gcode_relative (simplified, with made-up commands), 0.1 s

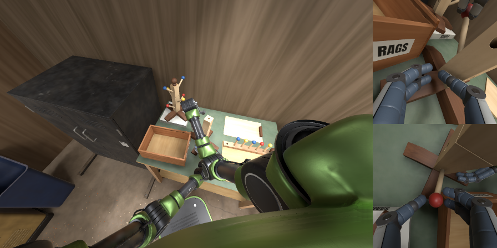R 574 -277 158, -22 -11 -97, -88 44 15, 29, tips 0 -24 145, 12 22 146, -12 23 146. L 467 -272 63, 91 -10 -40, 10 -89 45, 10, tips 0 14 145, 12 -13 147, -12 -13 147. Camera 100 -26 882, 56 -22 -80, -36 -93 0

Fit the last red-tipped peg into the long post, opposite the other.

T1 G91 G1 X0.4 Y0.3 Z-0.1 A0.0 B0.0 C0.0 S36.0
T1 M100 (index) 0.0 1.4 0.2
T2 G91 G1 X0.4 Y0.3 Z-0.1 A0.0 B0.0 C0.0 S18.3
